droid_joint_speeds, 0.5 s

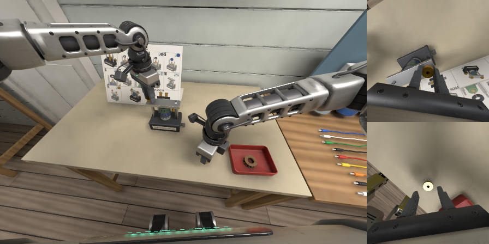R joints 87 35 -107 127 -104 76 -139, 305 -99 59, 0 0 -100, 80 -60 0, 46. L joints 99 25 -103 80 -80 83 7, 512 112 161, 0 0 -100, 73 68 0, 27. Torso joints 426. Base. Head -3 50. Camera 116 -3 475, 64 -3 -77, -5 -100 0

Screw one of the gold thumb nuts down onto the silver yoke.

[0.00, 0.00, 0.00, 0.00, -0.01, 0.00, 0.00, 0.58, -0.07, 0.01, 0.10, 0.00, -0.07, 0.05, -2.24, 1.00, 0.002, 0.000, 0.000, 0.000, 0.00, 0.00]
